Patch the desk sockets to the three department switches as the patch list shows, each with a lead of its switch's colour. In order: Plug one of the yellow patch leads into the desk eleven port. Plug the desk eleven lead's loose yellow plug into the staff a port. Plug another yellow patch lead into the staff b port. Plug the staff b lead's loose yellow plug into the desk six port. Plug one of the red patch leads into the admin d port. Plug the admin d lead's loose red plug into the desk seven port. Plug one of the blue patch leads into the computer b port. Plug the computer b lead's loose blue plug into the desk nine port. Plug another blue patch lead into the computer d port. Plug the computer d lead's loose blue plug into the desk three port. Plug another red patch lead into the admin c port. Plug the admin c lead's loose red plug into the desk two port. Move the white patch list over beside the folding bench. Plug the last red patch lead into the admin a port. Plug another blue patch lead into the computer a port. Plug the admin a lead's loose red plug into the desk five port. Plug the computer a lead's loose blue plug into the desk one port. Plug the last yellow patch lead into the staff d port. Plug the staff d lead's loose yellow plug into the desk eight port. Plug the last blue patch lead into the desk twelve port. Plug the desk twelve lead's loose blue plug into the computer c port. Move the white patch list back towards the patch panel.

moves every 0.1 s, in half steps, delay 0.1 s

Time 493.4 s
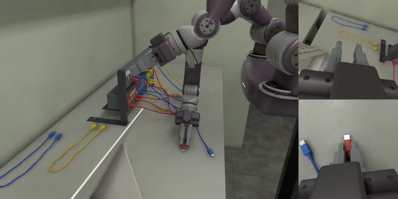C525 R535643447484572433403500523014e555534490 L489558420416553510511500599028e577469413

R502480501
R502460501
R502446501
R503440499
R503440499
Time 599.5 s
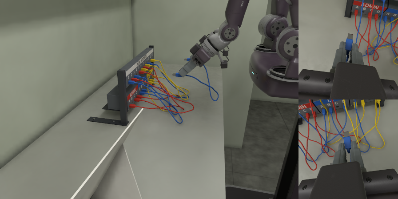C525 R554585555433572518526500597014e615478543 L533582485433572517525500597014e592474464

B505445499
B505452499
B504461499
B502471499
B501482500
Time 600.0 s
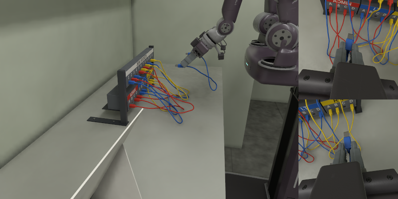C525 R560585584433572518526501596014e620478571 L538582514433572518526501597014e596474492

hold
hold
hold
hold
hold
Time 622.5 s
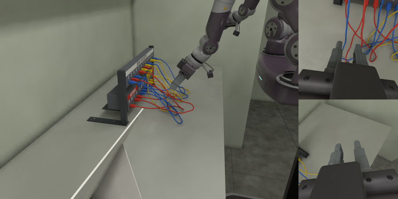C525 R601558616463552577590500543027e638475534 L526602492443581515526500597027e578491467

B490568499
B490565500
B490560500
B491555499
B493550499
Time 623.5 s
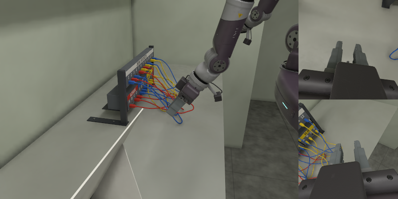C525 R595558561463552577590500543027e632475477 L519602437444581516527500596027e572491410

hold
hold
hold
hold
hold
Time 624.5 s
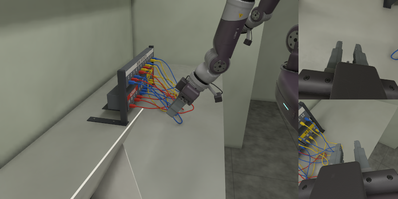C525 R595559561463552577590500543027e631475475 L519602437444581515527500596027e572491408

L499472488503490499511
L495448479505482498500
L494428472510474498510
L493412467512468499500
L489404465513466498509
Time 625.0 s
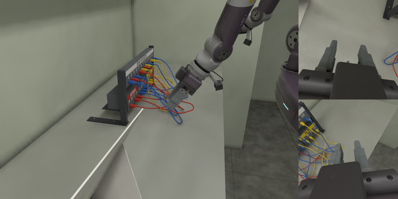C525 R595559561463552577590500543027e631475475 L518590432442581511511494599048e575483403

L488400462511464497500
L487402460511462497508
L486408450513460498500
L480416438513458500504
L475430422512456502500
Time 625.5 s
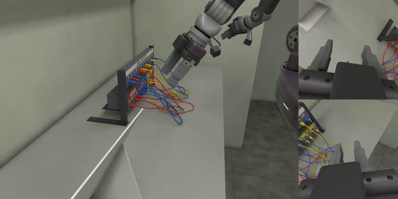C525 R595559561463552577590500543027e631475475 L514564421443582500476483596069e587470389

L473446409512456502500
L469464400512456504500
L466480397511458506500
L465492394511460506500
L466496392510462507500
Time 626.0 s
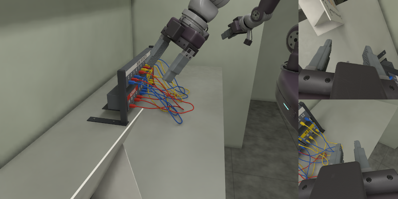C525 R595559560463552577590500543027e631475475 L506554396443581487442472577069e591467379

L466498392510462507500
L468502393510460507500
L467506395509460509500
L469512396507460508500
L471518404507464508500
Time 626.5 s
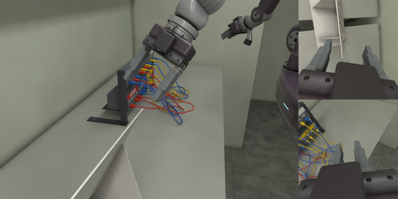C525 R595559560463552577590500543027e631475475 L497555368445579475422461548069e586468374

L476524416504468509500
L482518439503476508500
L490510463500486504500
L498504483499492502500
L501500494
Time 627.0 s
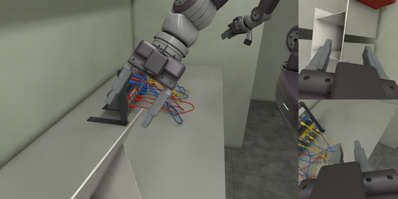C525 R595559560463552577590500543027e631475475 L492560352447577466416455530069e577471370

hold
hold
L499506497
L497514496
L494524495500498500500
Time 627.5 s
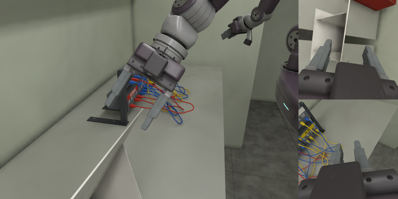C525 R595559560463552577590500543027e631475475 L491561352447577465415455528069e576472370

L490534493
L485542490500498500500
L481542488
L481538488
L483530489
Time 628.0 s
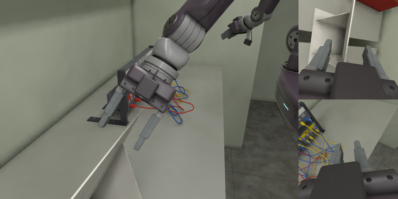C525 R595559560463552577590500543027e631475475 L487572349448577464415455527069e568476370

L489520492
L493510496
hold
L503500499
L503498499
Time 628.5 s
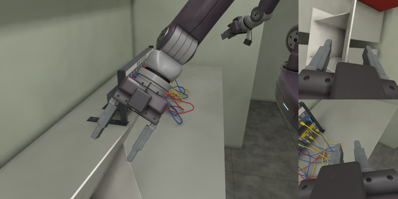C525 R595559560463552577590500543027e631475475 L484576348447577464415455527069e563480369

L503498499500500500460
L503498499500500500460
L503498499500500500460
L501498498500500500467
hold
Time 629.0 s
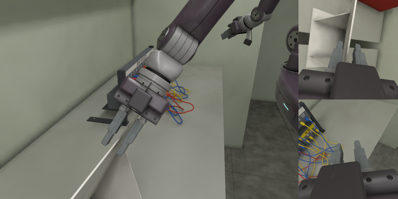C525 R595559560463552577590500543027e631475475 L484576348447577464415455528010e563480369

hold
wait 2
L502494501501500503500
L502486501503500506500
L500472500505500512500
L500460500506498514500
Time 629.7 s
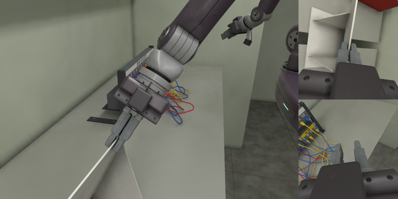C525 R595559560463552577590500543027e631475475 L484575348446576465416453527007e564480369

L502446501504498513500
L502440501502500510500
L500436500501500507500
L498440499500500504500
L498454499
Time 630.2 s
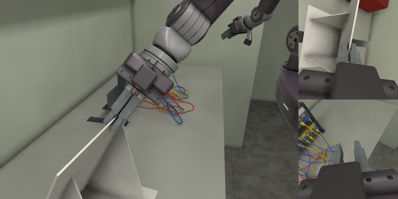C525 R595559560463552577590500543027e631475475 L484562348439573467420445525007e572474368

L500468500
hold
hold
hold
L503496508
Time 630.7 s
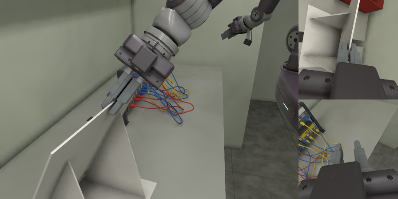C525 R595559560463552577590500543027e631475475 L484556348439572467421445525007e576472368

L502494522
L504496540
L505496559501500503500
L507496573
L507498578
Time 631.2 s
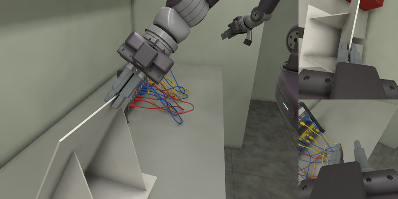C525 R595559560463552577590500543027e631475475 L484555357439572466421444525007e576472372

L506498580502502501500
L506498580
L506498580
L506498580
L506498580
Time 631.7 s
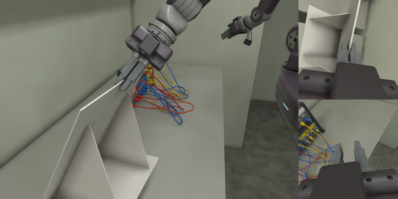C525 R595559560463552577590500543027e631475475 L486555378439572466421444525007e575473380

L506496580
L506498580
L506496580
L504496579
L506496580
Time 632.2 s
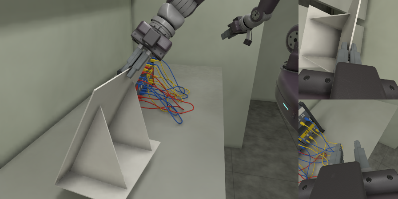C525 R595559560463552577590500543027e631475475 L487555401439571466421444525007e574476391

L507498578502502501500
L505498577
L505496577
L505498577
L505504573
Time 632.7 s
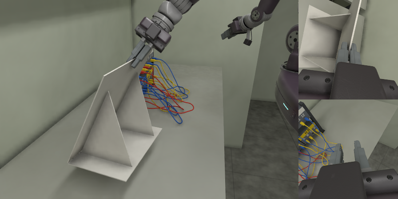C525 R595559560463552577590500543027e631475475 L488555423439572466421445526007e572482402

L504514565
L503530547
L502544526502500501500
L503548508
L503544499501500498500
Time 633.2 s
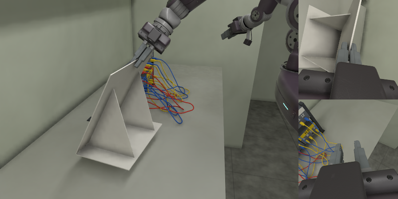C525 R595559561463552577590500543027e631475475 L489562438439572467421444525007e569491412

L504538497499500493500
L504530497497500489500
L504526497496500491500
L504520497497502492500
L504514497498502495500
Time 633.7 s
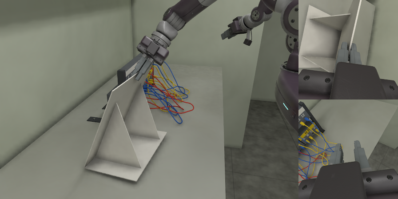C525 R595559560463552577590500543027e631475475 L490573438444575465417451526007e566496415

L501510494500500496500
L500504496
hold
hold
hold
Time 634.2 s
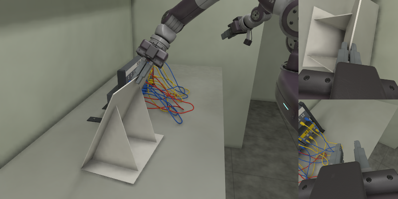C525 R595559560463552577590500543027e631475475 L490575438446577465416453527007e565498415

L502500496499500497540
L502500496499500497540
L500498496501500498540
L502498496500500500523
hold
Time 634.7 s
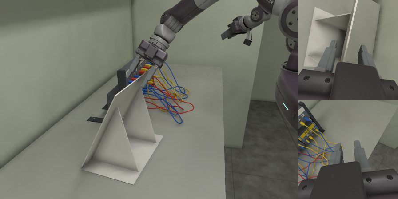C525 R595559561463552577590500543027e631475475 L490575438448577464415455527064e564498415

hold
L501496498
L504492500
L511484501
L521468507
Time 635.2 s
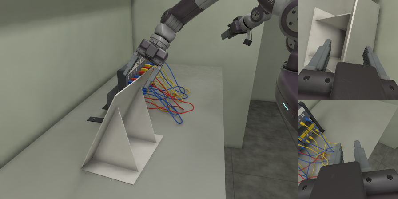C525 R595559561463552577590500543027e631475475 L490575438447577464415455527070e564498415

L530454511
L536442514
L536434512
L529430509
L518430505
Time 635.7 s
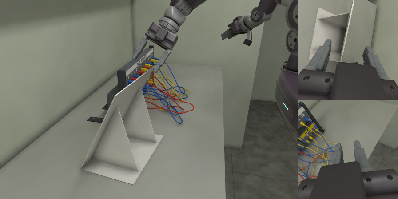C525 R595559561463552577590500543027e631475475 L498562442447577464415454527070e571491414

L507444499
L504464497
hold
L501494498
hold
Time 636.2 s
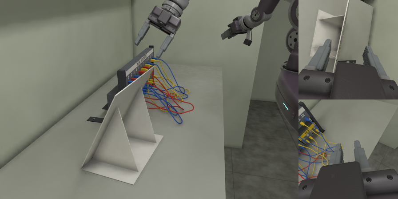C525 R595559560463552577590500543027e631475475 L500550443447577464415455527070e574487412

hold
R502498496500500500514 L510496494
R502498496500500500526 L521494491500500500506
L540490487
R502496496500500500512 L558490483500500500507
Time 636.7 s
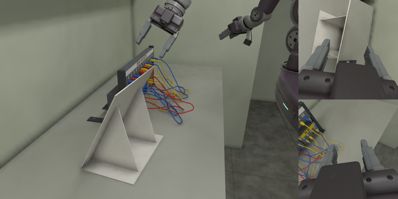C525 R595559560463553577590500543053e631475475 L503550442447577464415455527076e575486412

L572486479
R502498496502500501513 L577484477501498498505
L575486478
R501498498500500500512 L565490480
L547492484
